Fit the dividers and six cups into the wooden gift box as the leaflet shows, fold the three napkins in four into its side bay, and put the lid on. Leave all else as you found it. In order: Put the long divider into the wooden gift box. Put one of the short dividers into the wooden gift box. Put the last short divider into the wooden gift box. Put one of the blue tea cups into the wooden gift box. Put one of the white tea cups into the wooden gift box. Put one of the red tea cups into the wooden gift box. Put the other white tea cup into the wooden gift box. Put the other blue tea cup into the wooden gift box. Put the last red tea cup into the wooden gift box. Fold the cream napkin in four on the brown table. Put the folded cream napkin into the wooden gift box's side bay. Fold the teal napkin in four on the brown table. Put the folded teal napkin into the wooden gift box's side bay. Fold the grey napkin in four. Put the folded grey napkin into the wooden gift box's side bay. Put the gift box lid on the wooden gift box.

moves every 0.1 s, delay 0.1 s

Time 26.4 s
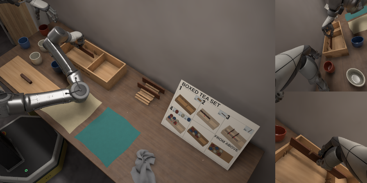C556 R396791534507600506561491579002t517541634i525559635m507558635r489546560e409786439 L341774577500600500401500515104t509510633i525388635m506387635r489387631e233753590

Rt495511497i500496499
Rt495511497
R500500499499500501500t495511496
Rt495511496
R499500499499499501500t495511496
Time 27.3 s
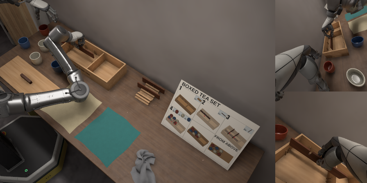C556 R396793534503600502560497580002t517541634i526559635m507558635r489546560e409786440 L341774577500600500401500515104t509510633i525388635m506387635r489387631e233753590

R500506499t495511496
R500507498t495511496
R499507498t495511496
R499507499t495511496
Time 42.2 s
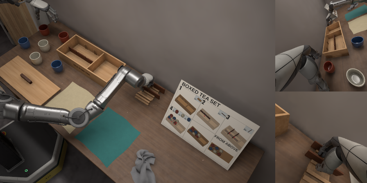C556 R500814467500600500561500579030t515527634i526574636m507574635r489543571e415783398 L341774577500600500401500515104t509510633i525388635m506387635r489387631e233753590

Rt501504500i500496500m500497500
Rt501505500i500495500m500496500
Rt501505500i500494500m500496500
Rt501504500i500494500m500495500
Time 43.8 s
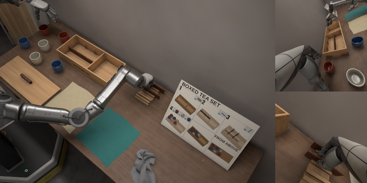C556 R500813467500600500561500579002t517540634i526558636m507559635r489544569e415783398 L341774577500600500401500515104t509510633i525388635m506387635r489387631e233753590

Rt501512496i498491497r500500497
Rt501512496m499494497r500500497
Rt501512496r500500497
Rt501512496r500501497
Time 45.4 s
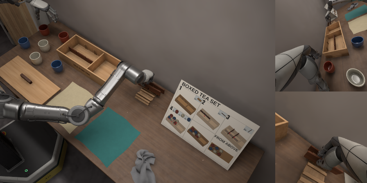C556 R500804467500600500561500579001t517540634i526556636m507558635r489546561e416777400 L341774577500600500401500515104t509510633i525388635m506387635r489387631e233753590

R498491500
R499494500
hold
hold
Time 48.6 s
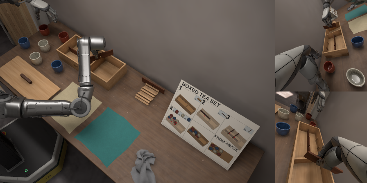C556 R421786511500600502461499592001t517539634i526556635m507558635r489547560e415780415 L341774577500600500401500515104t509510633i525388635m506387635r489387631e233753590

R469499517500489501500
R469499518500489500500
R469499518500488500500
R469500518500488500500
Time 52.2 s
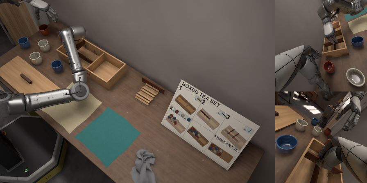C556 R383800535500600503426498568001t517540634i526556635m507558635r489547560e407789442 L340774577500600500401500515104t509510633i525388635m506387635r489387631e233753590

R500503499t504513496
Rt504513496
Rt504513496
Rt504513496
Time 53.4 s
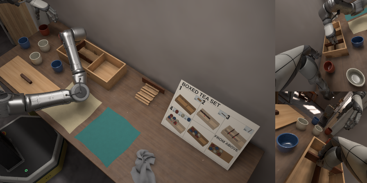C556 R383802535500600503426498568001t517540634i526556635m507558635r489547560e407790441 L340774577500600500401500515104t509510633i525388635m506387635r489387631e233753590

Rt504513496
Rt504513496
Rt504513496
Rt504513496
Rt504513496
Rt504513496
Rt504513496
R499500500t504513496
R499501500t504513496
R499502500t504513496
R499503499t504513496
R500503499t504513496
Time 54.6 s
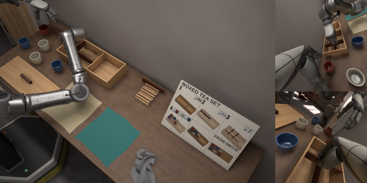C556 R383803536500600503426498568001t517540634i526556635m507558635r489547560e407791441 L340774577500600500401500515104t509510633i525388635m506387635r489387631e233753590

R500504499t504513496
R500504498t504513496
R499504498t504513496
R500504499t504513496
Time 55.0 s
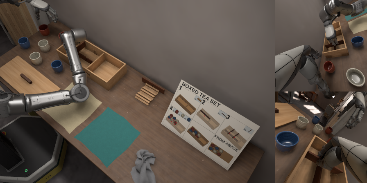C556 R383805535500600503426498568001t517540634i526556635m507558635r489547560e407792441 L340774577500600500401500515104t509510633i525388635m506387635r489387631e233753590

R500504499t504513496
R500504499t504513496
R500503499t504513496
R500503499t504513496
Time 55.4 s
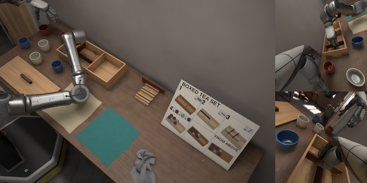C556 R383808536500600503426498568001t517540634i526556635m507558635r489547560e407793440 L340774577500600500401500515104t509510633i525388635m506387635r489387631e233753590

R500503498t504513496
R500502498t504513496
R500501499t504513496
Rt504513496
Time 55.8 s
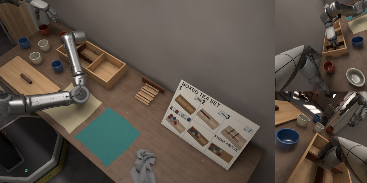C556 R383809536500600503426498568001t517540634i526556635m507558635r489547560e406794440 L340774577500600500401500515104t509510633i525388635m506387635r489387631e233753590

Rt504512496
Rt504512496
Rt504513496
Rt504513496
Rt504512496
Rt504512496
Rt504512496
Rt504512496
Rt504512496
R499500498t504512496
R499502498t504512496
R500503499t504512496
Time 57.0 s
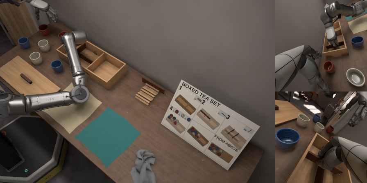C556 R383809535500600503426498568002t517539634i526556635m507558635r489547560e406794440 L340774577500600500401500515104t509510633i525388635m506387635r489387631e233753590

R500503499t504512497m500497499
R500504499t504512497
R500504499t504513496
R500504499t504512496m499496498
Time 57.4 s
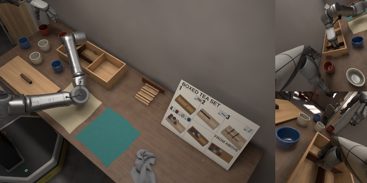C556 R383811536500600503426498568002t517540635i526556635m507559636r489547560e406795440 L340774577500600500401500515104t509510633i525388635m506387635r489387631e233753590

R499504499t504512496
R499504498t504512496
R500503498t504512496
R500502499t504512496
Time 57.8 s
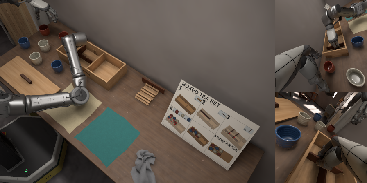C556 R383813535500600503426498568002t517540634i526556635m506558635r489547560e406797439 L340774577500600500401500515104t509510633i525388635m506387635r489387631e233753590

R500502499
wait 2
Rt502507498i499495498m500498499
Rt500501500i500499500m500499500
Rt500499500i500501500m500501500
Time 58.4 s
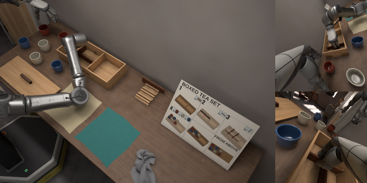C556 R383814535500600503426498568002t517539634i526556635m506558635r489547560e406797439 L340774577500600500401500515104t509510633i525388635m506387635r489387631e233753590

hold
Ri500501500m500501500
Rt500499500i500501500m500502500
Rt499496500i500504500m500504500
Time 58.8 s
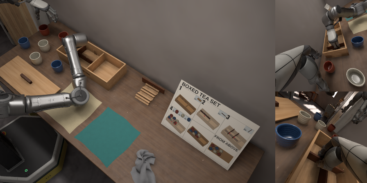C556 R383814535500600503426498568005t516538634i526558636m506560635r489547560e406797439 L340774577500600500401500515104t509510633i525388635m506387635r489387631e233753590

Rt499493500i500511500m500508500r500498505
Rt499491500i500513500m500510500
Rt499495500r500499506
Rt500499500r500499506
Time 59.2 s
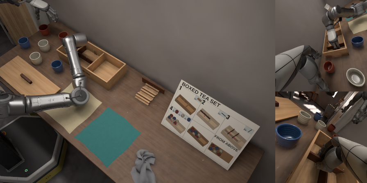C556 R383814535500600503426498568023t515530635i526569635m506569635r489545564e406797439 L340774577500600500401500515104t509510633i525388635m506387635r489387631e233753590

Rr500499505
Rr500499504
hold
Rm501500500
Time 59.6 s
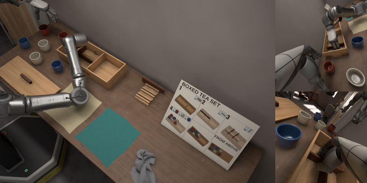C556 R383814535500600503426498568025t515530635i526572635m507571635r489544571e406797439 L340774577500600500401500515104t509510633i525388635m506387635r489387631e233753590

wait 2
R500492499
R500484499
R500475499
R500469498
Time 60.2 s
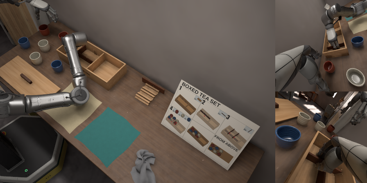C556 R383810536500600503426498568025t515530635i526572635m507571635r489544571e407793440 L340774577500600500401500515104t509510633i525388635m506387635r489387631e233753590

R501465498
R503464497500501500500
R508469494500503500500
R514475491500505500500
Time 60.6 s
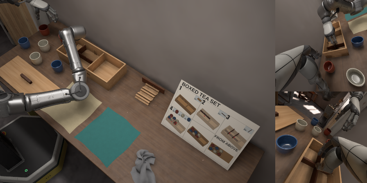C556 R384795535500600503427498569025t515530635i526572635m507571635r489544571e408785441 L340774577500600500401500515104t509510633i525388635m506387635r489387631e233753590

R522484488500508500500
R528491485500512501500
R532497482500514501500
R534499481500513500500
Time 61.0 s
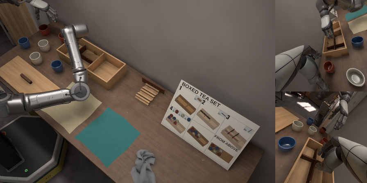C556 R394789530500600503438498578025t515530635i526572635m507571635r489544571e412783434 L340774577500600500401501515104t509510633i525388635m506387635r489387631e233753590

R535500481500513500500
R535500481500514500500
R535500480500514500500
R535500480499513500500
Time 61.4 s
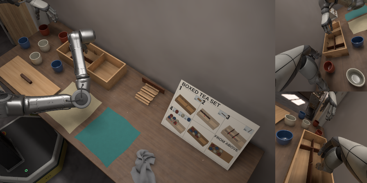C556 R410790522500600503455498589025t515530635i526572635m507571635r489544571e414783423 L340774577500600500401501515104t509510633i525388635m506387635r489387631e233753590

R535499481499513500500
R535500482500513499500
R535500481500514499500
R535500481500514500500
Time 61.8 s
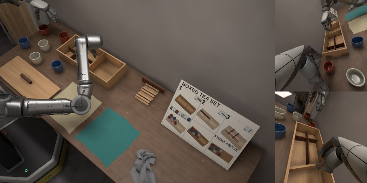C556 R425790514500600502474498597025t515530635i526572635m507571635r489544571e415782414 L341774577500600500401500515104t509510633i525388635m506387635r489387631e233753590

R535500481500513500500
R535500481499513500500
R534500481499514500500
R534499481500514499500
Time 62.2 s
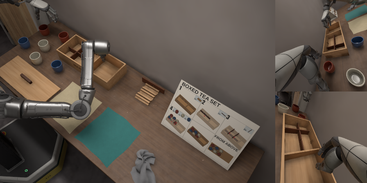C556 R441790505500600501494499600025t515530635i526572635m507571635r489544571e416781408 L341774577500600500401500515104t509510633i525388635m506387635r489387631e233753590

R535499481500513499500
R535500481500513500500
R534500482500514500500e501494493
R534500482499514499500
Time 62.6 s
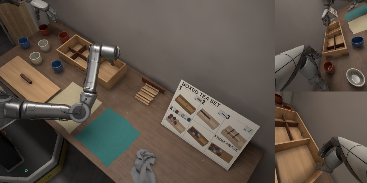C556 R456790497499600501515499599025t515530635i526572635m507571635r489544571e416779403 L341774577500600500401500515104t509510633i525388635m506387635r489387631e233753590

R534499481499513499500
R534499481500513499500
R535499481500514499500
R534500482500514499500
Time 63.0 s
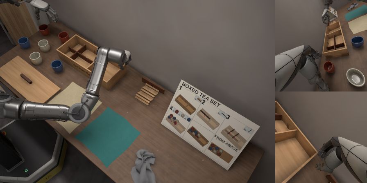C556 R472791489499600501535500594025t515530635i526572635m507571635r489544571e416776402 L341773577500600500401500515104t509510633i525388635m506387635r489387631e233753590

R534500482500513499500
R534500482500513499500
R533503484499514499500
R532507486499513499500
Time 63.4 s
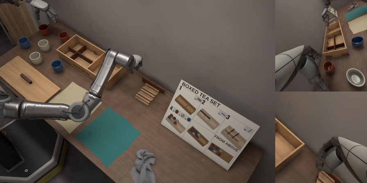C556 R488791481499600501553500585025t515530635i526572635m507571635r489544571e416774404 L341774577500600500401500515104t509510633i525388635m506387635r489387631e233753590

R529513489500508499500
R527519492
R524524495
R520524497
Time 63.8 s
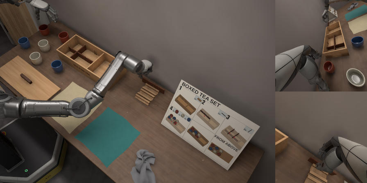C556 R501798476499600501561500579025t515530635i526572635m507571635r489544571e417773411 L341774577500600500401500515104t509510633i525388635m506387635r489387631e233753590

R515519498
R510512498
R504505500
R500502501m499503501
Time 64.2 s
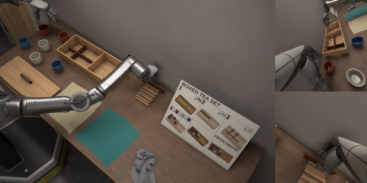C556 R507806475500600501561500579024t515530635i526572635m507569635r489544571e416772417 L341773577500600500401500515104t509510633i525388635m506387635r489387631e233753590

Rm499504501
hold
Rm500505500
Rm500506500
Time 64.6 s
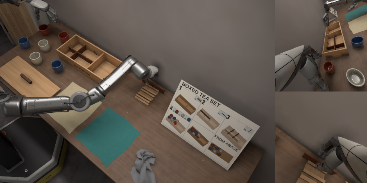C556 R507806475501600501561499579024t515530635i526572635m507569635r489544571e416773416 L340773577500600500401500515104t509510633i525388635m506387635r489387631e233753590

hold
Rm499507501
Rm499508502
hold
R499502503m499509502
R499505503m499509501
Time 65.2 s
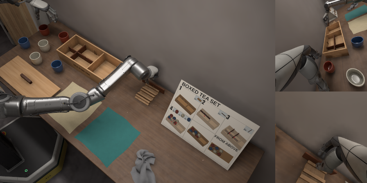C556 R507806475501600501561499579025t515530635i526572635m507570635r489544571e416773416 L340773577500600500401500515104t509510633i525388635m506387635r489387631e233753590

R498509504499500502500
R498512506
R498513507498499502500m500509501
R498514508
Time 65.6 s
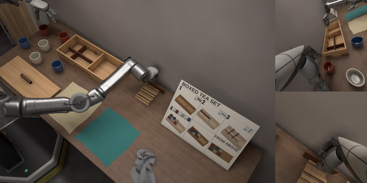C556 R507809475501600501561498579025t515530635i526572635m506570635r489544571e416775416 L340773577501600500401501515104t509510633i525388635m506387635r489387631e234753590

R498513508m501510501
R498512508m501512501
Rm501513501
Rm501514502
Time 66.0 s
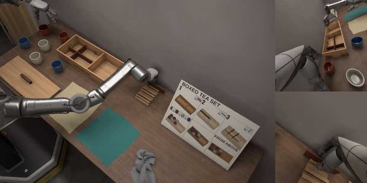C556 R508812475502600502562497579023t515530635i526572635m506567634r489544571e416777416 L340773576501600500401501515104t509510633i525388635m506387635r489387631e234753590

Rm501516502
hold
R497505508t500503500i500498500m501508502
R496505511t501505500i500495500m500501501
R495505513t500505499i500498499m500501500
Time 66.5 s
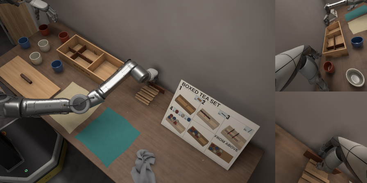C556 R508812476502600502562497578018t516532635i526570636m506564634r489544571e416777417 L340773577500600500401500515104t509510633i525388635m506387635r489387631e234753590

Rt501510498i499495499m500499500r500500498
R495501508t500501500i500498500m501508503r500500501
Rt500498501i500499501m501511504r500500501
Rm501513504
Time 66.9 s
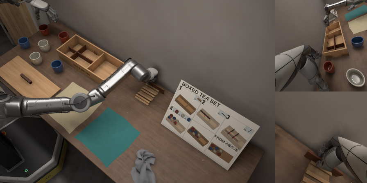C556 R508813477501600501562499578010t516536634i526566635m506559634r489544571e416776418 L341773577500600500401500515104t509510633i525388635m506387635r489387631e234753590

Rm502514503
Rt501503500i500497500m501503502
Rt501506500i500494500m501498502
Rt501506500i500494500m500497501
Rt500501500i500494500
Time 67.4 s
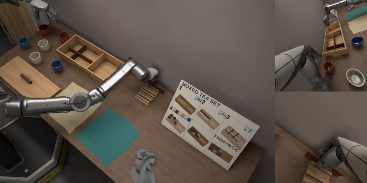C556 R507813478500600501562500579006t516537635i526562636m507557636r489544571e416776419 L341774577500600500401500515104t509510633i525388635m506387635r489387631e233753590

Ri500494500m500502500
R496500503499499501500t501505498i500498499m500499499
Rt501511497i499498498m500497498r500500499
Rt502515496i499497498m500495498r500500497
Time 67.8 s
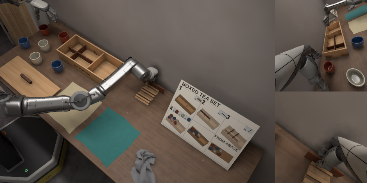C556 R507813478499600500561501579003t516538635i526557635m506556635r489544571e416775420 L340773577500600500401500515104t509510633i525388635m506387635r489387631e233753590

Rt502516495i499496498m500494497
Rt501515496m500493497r500500497
Rt501514495r500500497
Rt501514495r500500497
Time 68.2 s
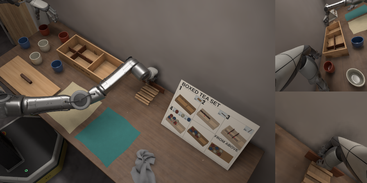C556 R507813478499600499561501579001t517539635i525557635m507557636r489544567e416775420 L341773577500600500401500515104t509510633i525388635m506387635r489387631e233753590

Rt501514495r500500497
R497498502t501514496m499492496r500501497
R497496501t501514496r500501497
R497493501t501514496r500501497
